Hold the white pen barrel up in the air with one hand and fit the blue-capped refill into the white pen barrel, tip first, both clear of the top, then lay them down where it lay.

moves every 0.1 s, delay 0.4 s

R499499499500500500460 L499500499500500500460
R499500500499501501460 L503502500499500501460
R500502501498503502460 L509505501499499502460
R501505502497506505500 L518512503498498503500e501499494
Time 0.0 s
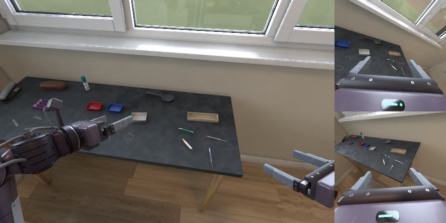C546 R576604304459552575591513540110e601597184 L462597337554537575582459461110e429627238

R502507503495509508500 L529519505496497505500e490497492
R502509505494511510460 L536523507495496507460e488497496
R502510506493512511460 L538525507494496508460e504500499
R502510506493511511460 L538524507494496507460e514502498
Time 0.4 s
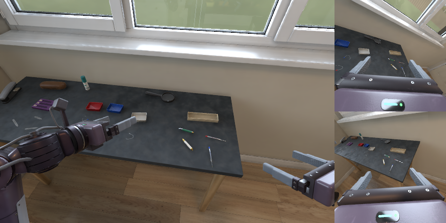C546 R576605305460552576592516537106e602597185 L465599337553539575584460462108e430627238

R502509505494510510500 L537522506495496507460e494498503
R501509504494511510500 L536522505494497507500e461492528
R500509504493511510500 L535524505494496507500e452485554
R500509506493512510500 L536527507494496507500e467481567
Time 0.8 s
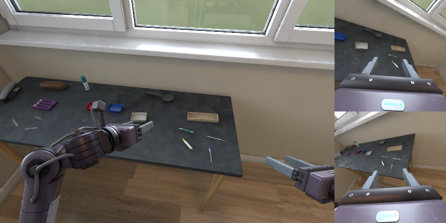C546 R577609308465554577592533519070e601598185 L481610341544551574589467470070e428626236

R502510506493512511500 L537528507494496508500e491482568
R503511505493512511500 L538526507494496508500e512486561
R503510505493512511500 L539525506494496508500e528491550
R502510505493512511500 L539524506494496508500e539495539
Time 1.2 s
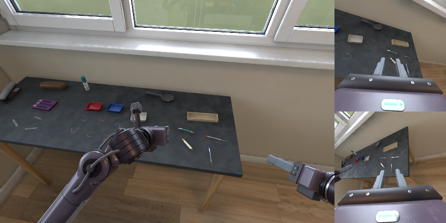C546 R578613310469556577587549500031e601599187 L498620343533562571594474478030e418623248

R501510505493512511500 L539524506494496508500e546497529
R501510505493512511500 L539524506494496507500e549496522
R501510505493512511500 L539526506494497507500
R501510504492512511500 L537527506495497506500
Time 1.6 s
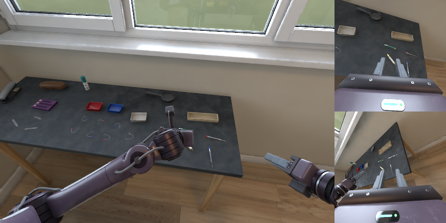C546 R579618313473560576575562478031e602601190 L515632347520572566598485487030e420617275

R501510505492512511500 L535530505496498504500
R500510505493511511500 L531532505497499503500
R500509504494510509500 L526531504
R500507503495509508500 L520527503499500500500
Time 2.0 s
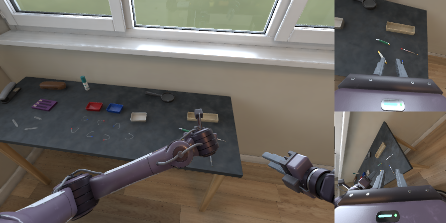C546 R580623315476563574560569461031e602603193 L530643350509579561600495493030e441614286

R500504501496506506500 L512519501
R500502500498503503500 L506511500
hold
R498499499500501500500 L500500499
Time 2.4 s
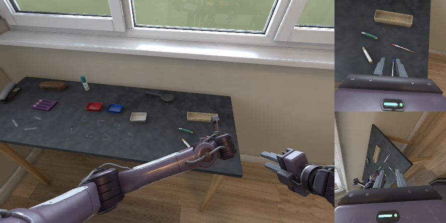C546 R580628318478567571540573444031e603604198 L544656352502582558600500496030e458611288

hold
hold
hold
hold
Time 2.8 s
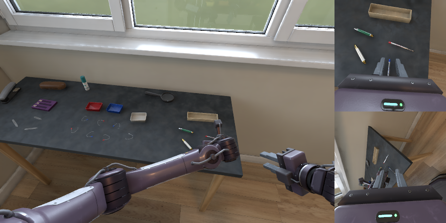C546 R581629318478568570532573439031e604604199 L548662353502582557600500496030e463610287

R498498499
L498498498
hold
L499499499
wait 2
L499501500
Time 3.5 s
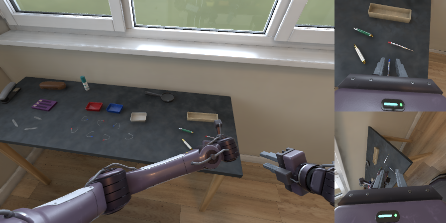C546 R580629318478568570532573439031e604604199 L548662353503582557600500495030e462610287

L498502502
L498503503
L499503503
L499503503
L498503503
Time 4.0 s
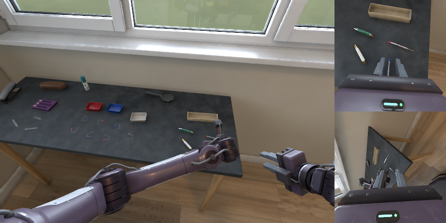C546 R580629318478568570532573439031e604604199 L548663353503582557600500496030e463610287

L498503502
L499503500
L499503499
L499502499
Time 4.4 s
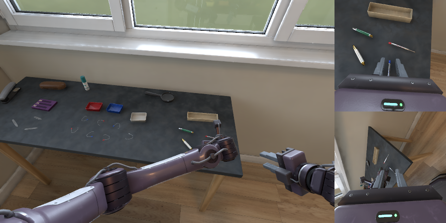C546 R580629318478568570532573439031e604604199 L548664354503582557600500496030e463610288

L499502499
L499502499
L499502499
L499502499
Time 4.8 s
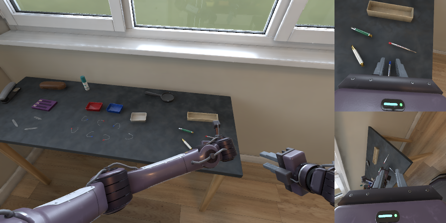C546 R580629318478568570532573439031e604604199 L548666355503582557600500495030e464610287

L499502500
L499503500
L499499499
hold
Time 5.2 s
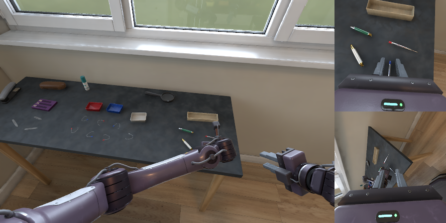C546 R580629318478568570532573439031e604604199 L548667355503582557600500495030e464610287

L499499500
hold
hold
hold
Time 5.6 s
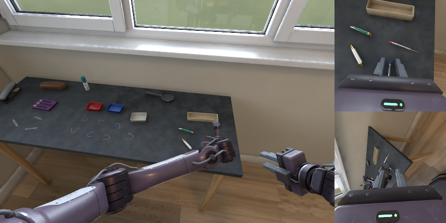C546 R580629319478568570532573439031e604604200 L548668355503582557600500495030e464610288

hold
L499499499500500500470
hold
hold
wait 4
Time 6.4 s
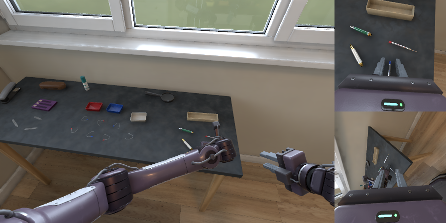C546 R580629318478568570532573439031e604604199 L548667355503582557600500495030e464610287

hold
hold
L498495500
L498490500
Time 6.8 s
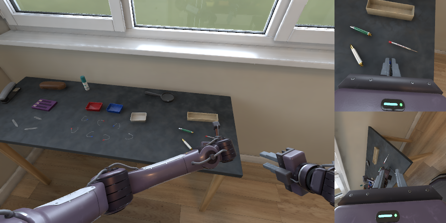C546 R580629318478568570532573439031e604604199 L548668355502582557600500495005e464610287

L499485499
L499484499
L499489499
hold
hold
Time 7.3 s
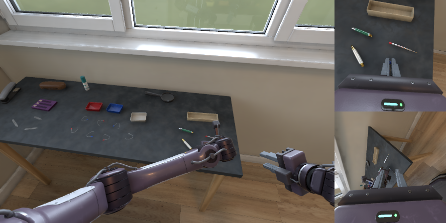C546 R580629318478568570532573439031e604604199 L548666355503582557600500495005e463610288

hold
R496500501499502501500 L500495502501502498500
R492502504498504503500 L499491504501504496500
R487503508496507506500 L498487508501507493500
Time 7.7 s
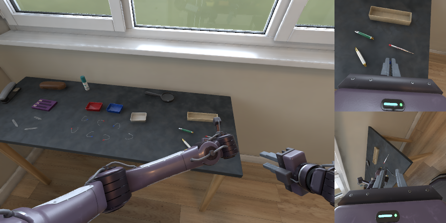C546 R580629318478568570532573439031e604604199 L548661355502582557600500495005e463609288

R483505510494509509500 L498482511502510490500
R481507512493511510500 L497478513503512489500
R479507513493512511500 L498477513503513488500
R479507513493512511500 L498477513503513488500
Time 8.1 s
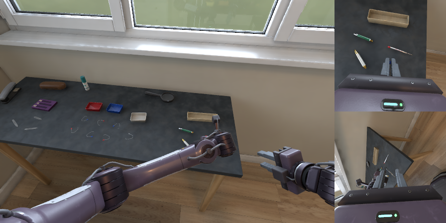C546 R578630320479569569527572436031e604605201 L548659356508581558600496491005e461610288

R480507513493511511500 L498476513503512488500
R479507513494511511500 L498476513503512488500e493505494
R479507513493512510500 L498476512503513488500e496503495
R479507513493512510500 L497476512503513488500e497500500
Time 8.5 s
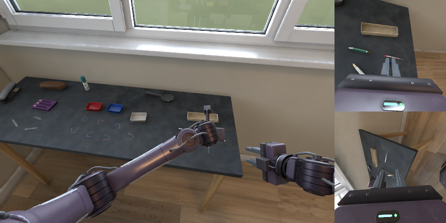C546 R570633326479573565503567426031e604608211 L548650362532576557594480473005e452613286

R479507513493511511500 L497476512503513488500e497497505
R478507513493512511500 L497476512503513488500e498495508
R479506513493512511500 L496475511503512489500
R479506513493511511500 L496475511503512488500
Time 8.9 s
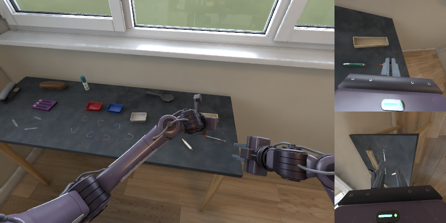C546 R561637332478576561479558421031e600613223 L547639368556565552582466454005e448615284

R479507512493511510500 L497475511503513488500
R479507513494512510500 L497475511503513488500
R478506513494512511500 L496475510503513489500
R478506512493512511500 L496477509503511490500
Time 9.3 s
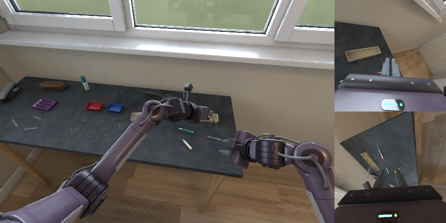C546 R552640338475578557456543421031e592618233 L546629373575551542565455439005e447614286

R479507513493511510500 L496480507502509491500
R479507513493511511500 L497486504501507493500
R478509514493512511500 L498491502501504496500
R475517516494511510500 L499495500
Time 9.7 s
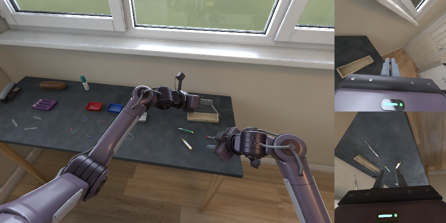C546 R543643344472579554436526428031e584620240 L545618378589535527543449426005e446607294

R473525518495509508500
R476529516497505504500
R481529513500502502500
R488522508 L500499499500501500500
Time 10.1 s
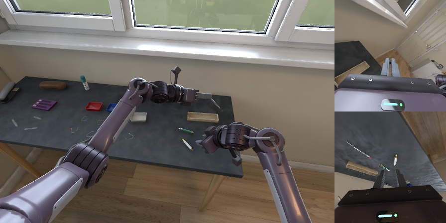C546 R533648351468580550421507438031e576621247 L544613380594527520532446422005e447601299

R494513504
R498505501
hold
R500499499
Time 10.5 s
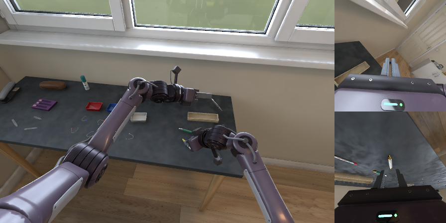C546 R524661358466580549417499444031e571621250 L544613381594527520532446422005e447601299

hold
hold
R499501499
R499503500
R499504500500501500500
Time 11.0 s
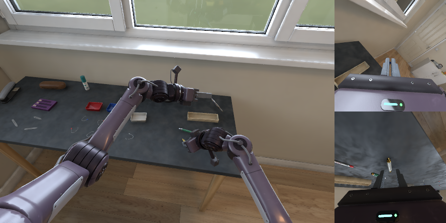C546 R523663359466580550417500444031e571621250 L544613381594527519531447421005e447600300

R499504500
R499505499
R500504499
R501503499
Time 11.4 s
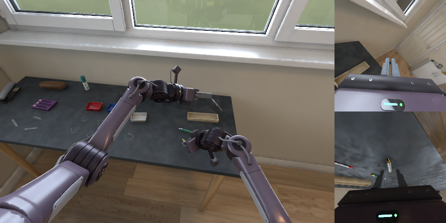C546 R523664359466580550417500444031e571621250 L544613381594527519531446421005e447600300

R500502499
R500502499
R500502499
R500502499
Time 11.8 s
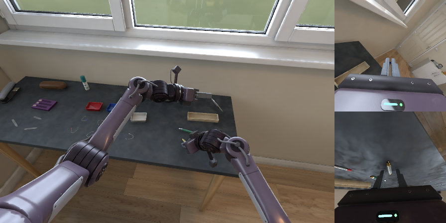C546 R522666359466580550417500444031e571621250 L544613381594527519531446421005e447600300

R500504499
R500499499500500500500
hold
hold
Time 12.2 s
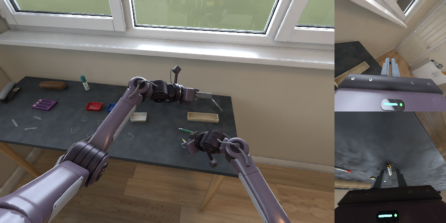C546 R522667360466580550417500444031e571621250 L544613381594527519531447421005e447600300

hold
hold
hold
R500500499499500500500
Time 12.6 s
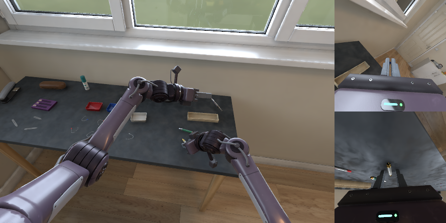C546 R522667359466580550417500444031e571621250 L544613381594527519531446421005e447600300

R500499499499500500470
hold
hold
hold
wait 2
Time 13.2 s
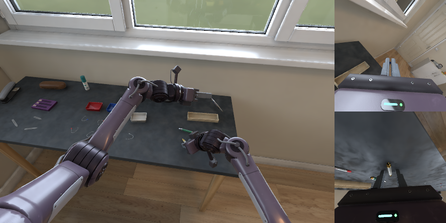C546 R522667359466580550417499444031e571621250 L544613381594527519531446421005e447600300

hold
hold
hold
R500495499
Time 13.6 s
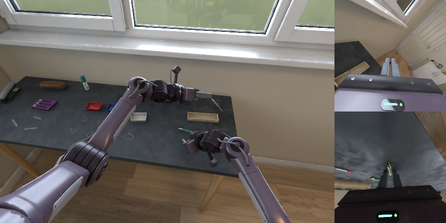C546 R522667359466580549417499444010e571621250 L544613381594527519531446422005e447600300

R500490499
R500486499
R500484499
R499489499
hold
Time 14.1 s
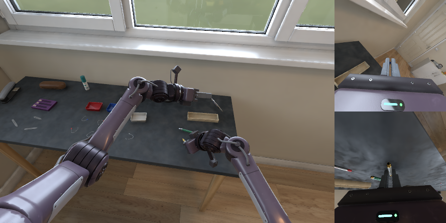C546 R522666359466580549417499444009e571621250 L544613381594527519531446422005e447600300

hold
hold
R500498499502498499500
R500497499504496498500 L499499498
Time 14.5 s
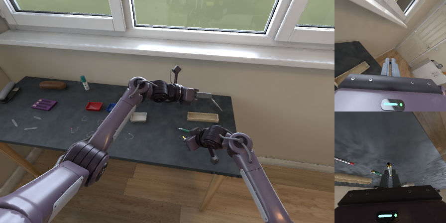C546 R522661359466580550417499444009e570621251 L544613381594527519531446421005e447600300

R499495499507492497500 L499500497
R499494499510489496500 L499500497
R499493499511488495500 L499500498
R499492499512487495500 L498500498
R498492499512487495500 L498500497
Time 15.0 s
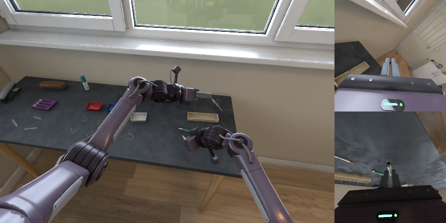C546 R522660359466579551419502442009e571621251 L544613381594527519531446421005e447600300

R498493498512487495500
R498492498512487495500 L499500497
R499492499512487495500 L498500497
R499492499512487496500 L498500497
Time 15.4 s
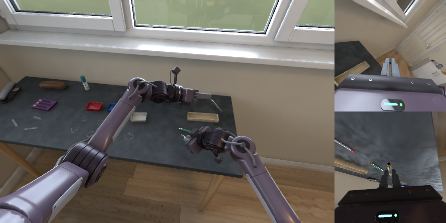C546 R522658360462573557431518430009e577620249 L544614380594527519531446421005e447601299

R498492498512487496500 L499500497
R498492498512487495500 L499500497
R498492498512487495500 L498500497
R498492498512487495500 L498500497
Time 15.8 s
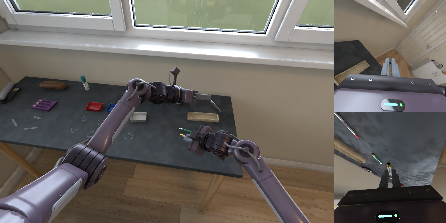C546 R521655359457567560446534423009e583619247 L543614380594527519531447422005e446602299

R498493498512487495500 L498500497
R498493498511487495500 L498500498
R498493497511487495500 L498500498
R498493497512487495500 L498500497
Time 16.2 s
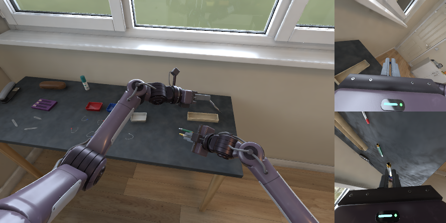C546 R520651359448558562467554422009e588617246 L543614379594527519531447421005e445602298

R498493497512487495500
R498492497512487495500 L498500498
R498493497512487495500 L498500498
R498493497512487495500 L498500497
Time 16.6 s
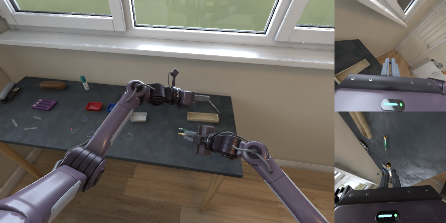C546 R519649358440552561488569429009e592614247 L542615378594527519531446422005e445603298

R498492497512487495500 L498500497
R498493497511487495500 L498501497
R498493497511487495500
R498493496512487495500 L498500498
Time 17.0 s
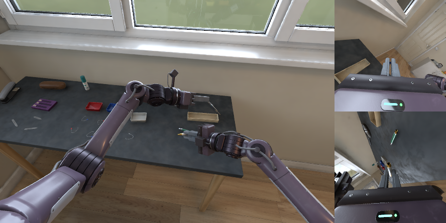C546 R519646357432546557507581442009e596611248 L541615378594527519531447421005e444604297

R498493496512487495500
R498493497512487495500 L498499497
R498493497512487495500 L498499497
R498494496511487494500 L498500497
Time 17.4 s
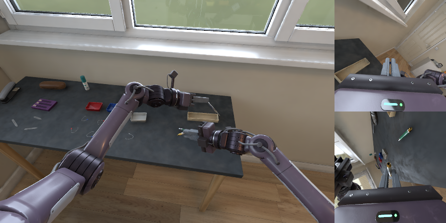C546 R518643356424542550523589461009e598608251 L541616377594527519531446422005e444604297

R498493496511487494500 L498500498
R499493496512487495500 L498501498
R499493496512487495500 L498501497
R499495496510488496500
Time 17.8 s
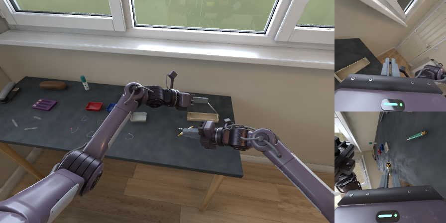C546 R517640355418540542536592484009e600604255 L540616377594527519531447421005e443605296

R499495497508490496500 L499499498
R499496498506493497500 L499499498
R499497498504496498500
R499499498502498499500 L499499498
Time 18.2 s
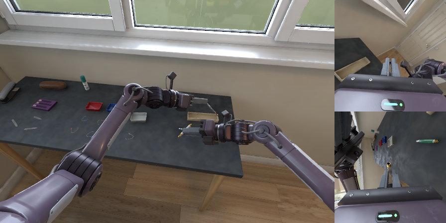C546 R517638354415540534544590505009e602599260 L540617376594527519531447421005e443605295

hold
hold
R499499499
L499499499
